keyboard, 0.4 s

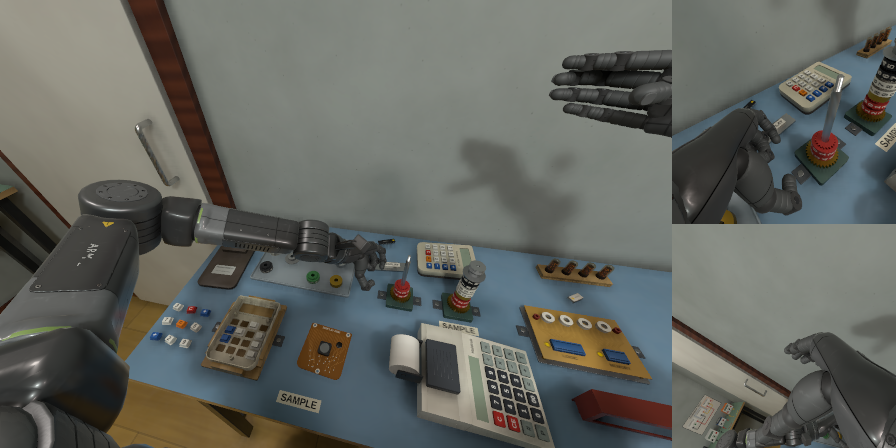R 263 62 283, -99 3 17, 17 1 99, 96, tips 15 -12 123, 21 106 124, 4 106 125, -13 107 122, -28 104 102. L 94 517 390, 43 86 -27, -53 0 -85, 27, tips 16 -18 106, 16 -76 107, 7 -43 74, -10 -40 66, -22 -39 59. Camera 567, -1 65 76, 100 2 0

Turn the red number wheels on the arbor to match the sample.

L> d26 f6 s11 k3 q2 l4 x1
